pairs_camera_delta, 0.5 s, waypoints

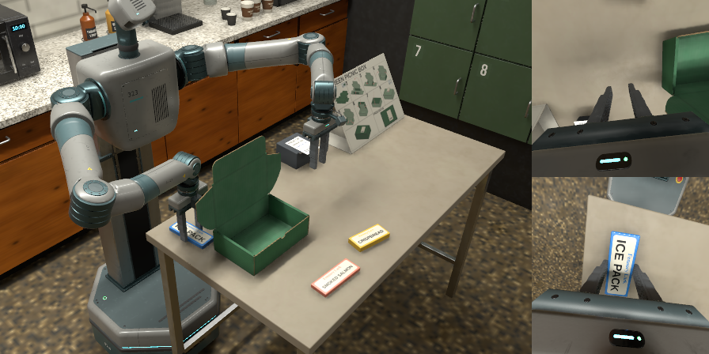R -239 177 1729, -2 82 57, 61 -44 65, 58. L 175 -50 1812, -1 82 57, -67 42 -61, 38. Base. Camera 1155, 1 -82 -57

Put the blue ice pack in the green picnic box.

R: position x=+1 y=-46 z=-31 rotation rx=-0.1 ry=+0.0 rz=-0.1 grip=-2 | L: position x=+0 y=+0 z=+0 | base forward=+0 left=+0 turn_left=+0.0
